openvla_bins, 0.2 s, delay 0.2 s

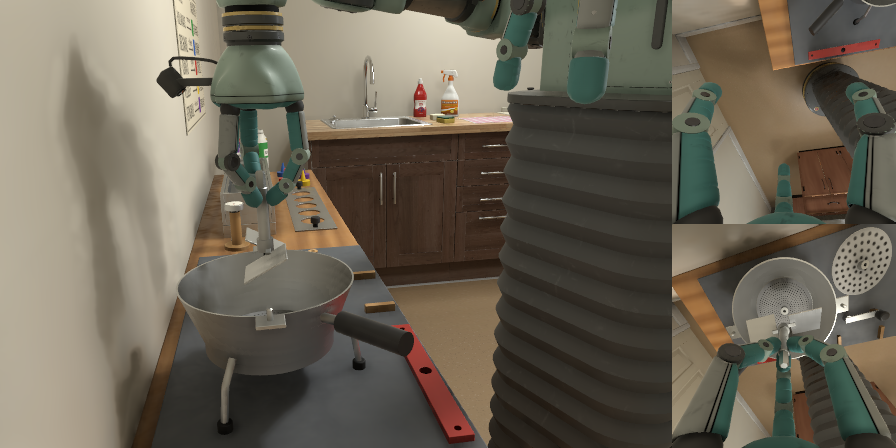R -78 -34 578, 2 96 28, 59 -24 77, 8, tips 0 -12 146, 11 6 146, -9 5 146. L 169 -95 340, 3 96 28, -48 -23 84, 142, tips 0 82 147, 71 -41 147, -71 -41 147. Base. Camera 362, -3 -96 -28

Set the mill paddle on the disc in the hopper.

128 147 134 128 127 128 0 128 128 128 128 128 128 128 128 128 128 128 128 128 128 128 255 128 128 128 128 128 128 128 128 128 128 128 128
